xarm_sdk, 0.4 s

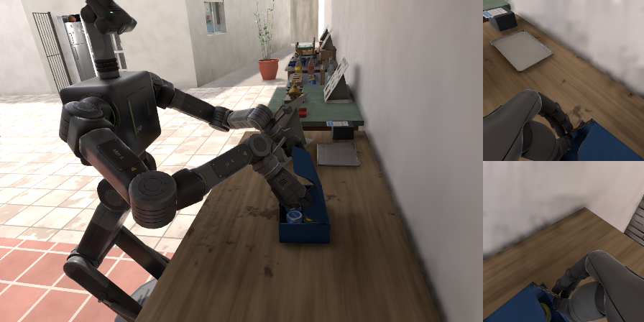R 593 -162 167, 38 47 -79, 52 -82 -24, 0, tips 15 37 125, 24 51 126, 7 53 124, -10 42 56, -22 42 51. L 593 98 167, 38 -48 -79, -53 -81 24, 1, tips 15 -40 123, 23 -55 124, 6 -56 123, -10 -43 56, -22 -41 51. Base. Camera 543 -944 664, -15 90 -42, 99 12 -8
right.set_servo_cartesian([592.9, -161.8, 166.8, -163.4, -34.3, 23.1])
right.set_gripper_position(0)
right.move_thumb(14.9, 37.0, 124.9)
right.move_index(23.9, 51.1, 125.7)
right.move_middle(6.6, 52.8, 124.5)
right.move_ring(-10.4, 42.4, 56.0)
right.move_little(-22.1, 42.4, 50.9)
left.set_servo_cartesian([593.2, 97.6, 167.4, 163.3, -34.3, -23.4])
left.set_gripper_position(5)
left.move_thumb(15.1, -39.6, 123.0)
left.move_index(22.7, -54.8, 123.8)
left.move_middle(6.3, -55.5, 123.1)
left.move_ring(-9.9, -43.0, 56.1)
left.move_little(-21.8, -41.3, 50.8)
base.move(0.0, 0.0, 0.0)

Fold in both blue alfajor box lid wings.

right.set_servo_cartesian([583.7, -144.2, 155.9, -146.2, -39.1, 0.9])
right.move_thumb(17.3, 53.6, 119.0)
right.move_index(21.9, 44.5, 122.8)
right.move_middle(5.8, 47.6, 122.3)
right.move_ring(-10.6, 42.6, 55.9)
right.move_little(-21.6, 42.0, 51.1)
left.set_servo_cartesian([583.6, 81.4, 155.9, 146.4, -39.1, -1.1])
left.set_gripper_position(0)
left.move_thumb(17.1, -50.3, 119.1)
left.move_index(22.2, -53.0, 122.9)
left.move_middle(5.3, -51.6, 122.2)
left.move_ring(-10.1, -42.9, 55.9)
left.move_little(-21.4, -41.3, 50.7)
base.move(0.1, 0.2, 0.0)
